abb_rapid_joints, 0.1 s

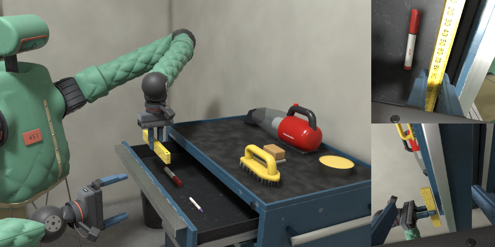R joints 38 77 -54 141 -138 -2 -61, 556 -162 84, 47 88 0, 0 0 -100, 110. L joints 122 46 -108 134 109 -79 37, 522 124 126, 0 1 -100, -71 -70 -1, 17. Torso joints 522. Camera 1030 -963 606, -33 89 -32, 93 35 2
T_ROB_R: MoveAbsJ [37.7,77.1,-54.1,141.3,-138.0,-1.8,-60.9], vmax, fine, tool0;
T_ROB_R: g_MoveTo 110.0;
T_ROB_L: MoveAbsJ [121.8,46.1,-108.4,134.2,108.9,-79.4,37.4], vmax, fine, tool0;
T_ROB_L: g_MoveTo 16.5;
Set_torso [521.9];

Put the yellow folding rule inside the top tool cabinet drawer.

T_ROB_R: MoveAbsJ [37.2,76.7,-53.5,141.4,-138.0,-1.3,-61.0], vmax, fine, tool0;
T_ROB_L: MoveAbsJ [121.8,46.4,-108.5,134.3,108.8,-79.5,37.3], vmax, fine, tool0;
T_ROB_L: g_MoveTo 1.3;
